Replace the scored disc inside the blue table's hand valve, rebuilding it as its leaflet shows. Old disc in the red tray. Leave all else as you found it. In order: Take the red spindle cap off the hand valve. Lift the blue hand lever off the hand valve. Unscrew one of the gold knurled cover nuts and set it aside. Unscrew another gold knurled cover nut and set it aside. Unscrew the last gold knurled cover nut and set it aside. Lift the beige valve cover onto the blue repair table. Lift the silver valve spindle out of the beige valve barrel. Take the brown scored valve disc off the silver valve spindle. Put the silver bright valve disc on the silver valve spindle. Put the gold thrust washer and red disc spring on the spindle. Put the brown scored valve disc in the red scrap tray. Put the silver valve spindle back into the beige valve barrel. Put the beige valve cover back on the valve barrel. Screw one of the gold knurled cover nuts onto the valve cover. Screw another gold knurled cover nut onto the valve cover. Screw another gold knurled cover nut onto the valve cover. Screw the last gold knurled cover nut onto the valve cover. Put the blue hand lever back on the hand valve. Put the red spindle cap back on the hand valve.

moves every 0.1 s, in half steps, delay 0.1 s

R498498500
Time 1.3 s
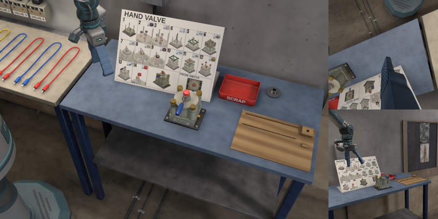C548 R442703487500600500449500586090e362593461

B504497496
B515491486
B529483474
B540476465
B544472461
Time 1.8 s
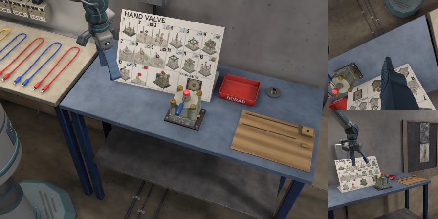C548 R453703481501600500454501589090e370594459

B542473462
R492494496 B534479469
B521487481
hold
B501499498
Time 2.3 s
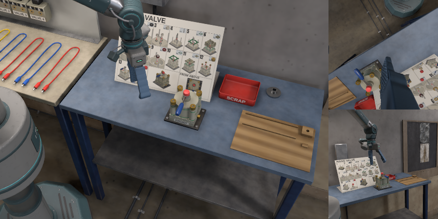C548 R477704463500600500463500593090e392593451

B501500499
B502499498
B503498498
B504498497
B505498496
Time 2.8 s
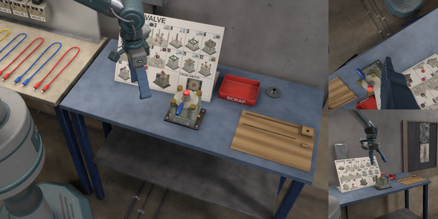C548 R478703462500600500464500593090e394594450

B505497495
B506496494
B507496494
B507496494
B508495493
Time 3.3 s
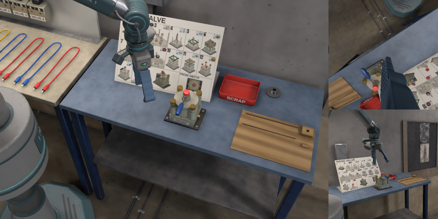C548 R482703459500600500466500594090e397593449

B508495492
B509495492
B509495492
B509494492
B509494492
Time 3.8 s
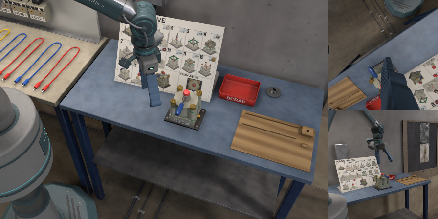C548 R487703454500600500468500595090e403593446

B510494491
B510494491
B510495491
B510495492
B509494492
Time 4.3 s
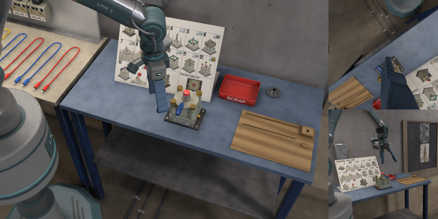C548 R494703448500600500471500596090e408593443

B509494492
B509495492
B508495493
B508495493
B507496493
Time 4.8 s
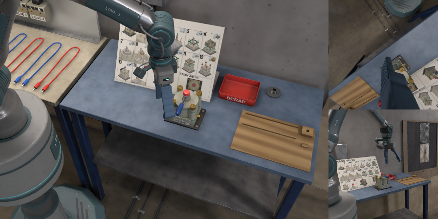C548 R499703443500600500474500597090e414593440

B507496494
B506496495
B506497495
B505498495
B504498496
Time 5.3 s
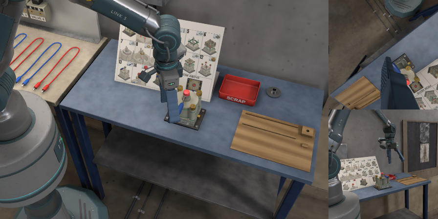C548 R503703439500600500476500597090e418593438

B503498497
B502498498
hold
hold
hold
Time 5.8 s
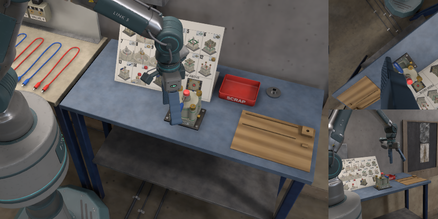C548 R504703437500600500477500597090e419593436

hold
hold
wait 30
B500500497
B500500487
B500500471
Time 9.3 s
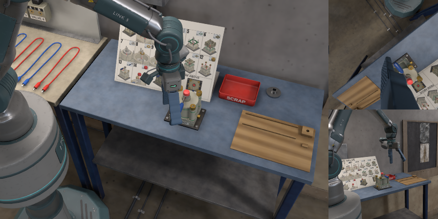C548 R504703437500600500477500597090e419593436

B499499454
B499499441
B499499433
B499499431
B499499434
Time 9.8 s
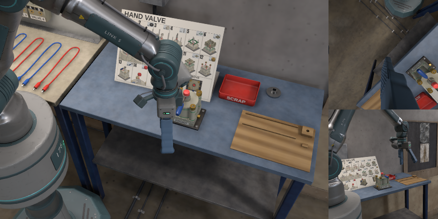C548 R502703409500600500496500600090e419593427

B499499441
B499499454
B500500470
B501500486
B505500485
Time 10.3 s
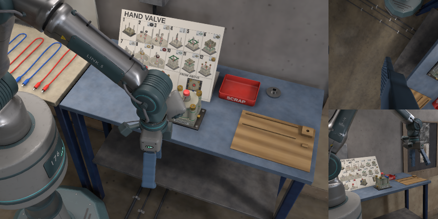C548 R495703386500600500513500599090e416593416

B512499471
B519498454
B523497445
B523497445
B519498454
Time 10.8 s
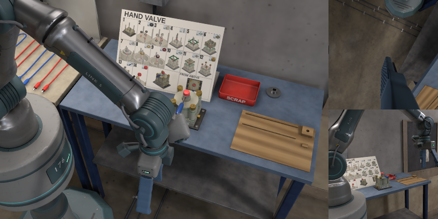C548 R496704366500600500527500596090e420594408

B512499471
hold
hold
hold
hold
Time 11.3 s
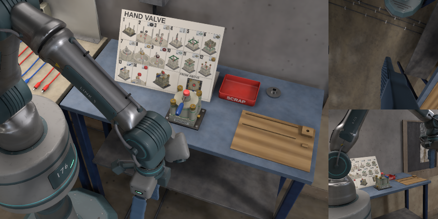C548 R494703356500600500534500594090e422593402

hold
hold
hold
hold
B500503500
B500507499
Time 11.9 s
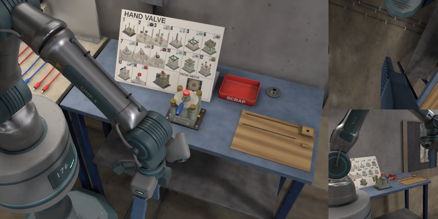C548 R494703356500600500533500594090e423593401

B500507499
hold
hold
hold
hold
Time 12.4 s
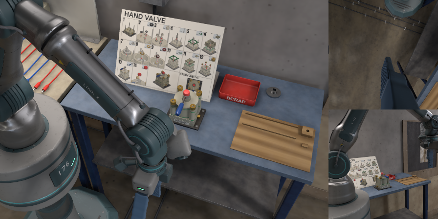C548 R495703358500600500534500594090e423593403

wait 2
R498504502e504510498
R498518502e504522498
R498532502e504536498
R498544502e506544498
R498550502e508548496
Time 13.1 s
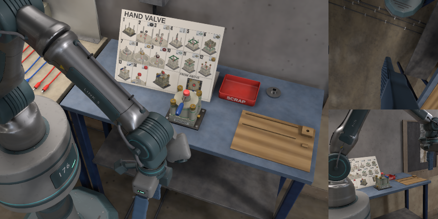C548 R495707358500600500534500594090e424597403

R498548502e506546496
R498542502e504544498
R498536502e502544500
R498538502e502546498
R498540502e504546498
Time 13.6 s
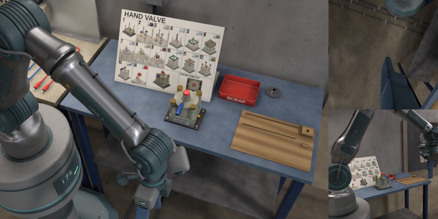C548 R495720358500600500534500594090e424609403

R498542502e504546498
R498540502e504546498
R498540502e504546498
R500538502e504544498
R500534500e502544498
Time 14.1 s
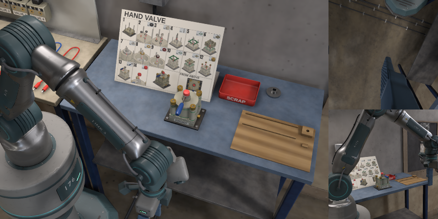C548 R495731358500600500534500594090e424620403

R498526500e498540500
Re500524500
R498500502
hold
hold
